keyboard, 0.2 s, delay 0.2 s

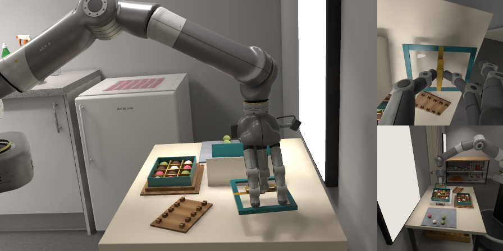R 139 431 934, 0 100 -4, 2 -4 -100, 12, tips 0 -19 176, 30 98 175, 0 16 178, -30 98 175. Base. Camera 515, -2 28 96, 100 9 0

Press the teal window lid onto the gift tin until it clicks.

> a9 r39 w9 x12
